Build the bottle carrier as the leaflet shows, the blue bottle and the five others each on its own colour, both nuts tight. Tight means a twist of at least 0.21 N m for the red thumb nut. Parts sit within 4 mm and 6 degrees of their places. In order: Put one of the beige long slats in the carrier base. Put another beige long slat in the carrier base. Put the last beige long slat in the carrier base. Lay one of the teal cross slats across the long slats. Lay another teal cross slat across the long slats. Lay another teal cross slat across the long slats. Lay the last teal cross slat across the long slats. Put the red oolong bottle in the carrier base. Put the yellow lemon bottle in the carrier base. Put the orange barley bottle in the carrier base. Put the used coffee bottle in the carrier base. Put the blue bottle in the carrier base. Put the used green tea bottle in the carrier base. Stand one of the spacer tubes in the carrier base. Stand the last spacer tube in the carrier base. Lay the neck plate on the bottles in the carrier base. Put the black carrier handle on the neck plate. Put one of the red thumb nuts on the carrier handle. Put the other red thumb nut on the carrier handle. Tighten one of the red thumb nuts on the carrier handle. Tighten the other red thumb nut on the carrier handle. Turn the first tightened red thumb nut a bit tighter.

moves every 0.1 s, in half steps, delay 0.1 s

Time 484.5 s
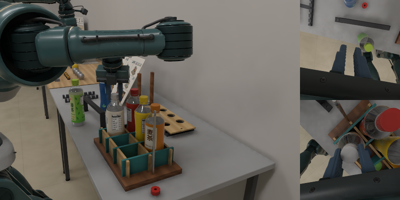C519 R472576468501597526600500497031e517513395 L417537543511598514546508411016e336485533

R500500500 L527500526
R500482500 L543520541499500496500
R502460500 L556544556499500494500
R508446497498500498500 L568562568498500490500
R517444493495500497500 L575570573498500490500e566526517
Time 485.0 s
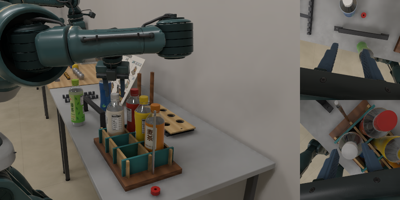C519 R473569468501597525600500497046e517510394 L429544555515598513546504411055e346488537

R544446483493500495500 L578576576498500490500e576532516
R571450474493502495500 L577576574500500490500e578542515
R593452464493502495500 L565574562501500492500e569546513
R607452460493500495500 L548570547501500494500e552542508
R612452457493500495500 L527558526e531532505
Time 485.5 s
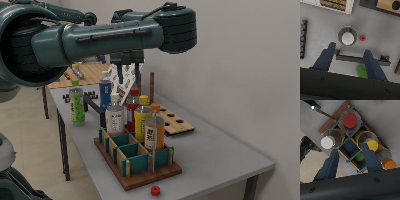C519 R492556461505598520600495497046e516506380 L446564571522597511546500411056e364498540

R612452455493500495500 L510546511e511520502
R612452455493502495500 L500524502502500498500
R612454457493502495500
R614454457493500493500 L500500500
R612456457493500493500e493488483
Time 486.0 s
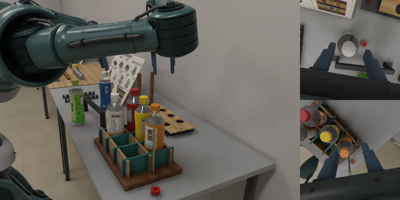C519 R521544450509599514600491497046e514506369 L448570572523597512546500411056e366501541

R607462460493502493500
R594470466493502493500
R571488474493500493500
R546502484493500493500
R523506492
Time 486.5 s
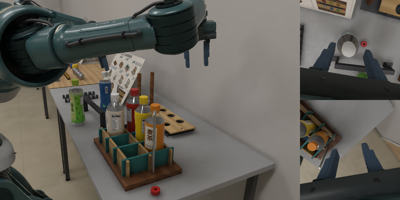C519 R543538441514599508599486497046e514504368 L448570572523597512546500411056e366501541

hold
hold
hold
R500502500 L500518500
L500536500
L498546500498502500500
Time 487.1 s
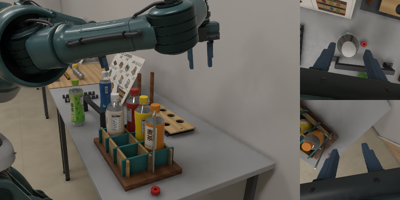C519 R544538441515599507599485497046e514504368 L448572572523597512546500411056e366503541

L498540500
L500524500500500500500
hold
hold
L500500498500500500460
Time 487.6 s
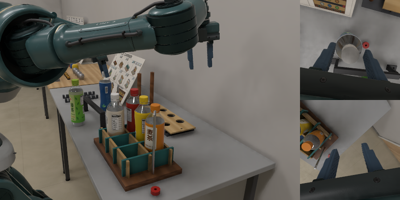C519 R544538441515599507599485497046e514504368 L448579572523597511546499411056e367505541

L500500500500500500460
L500500500500500500460
L500500500500500500460
L500500500500500500466
hold
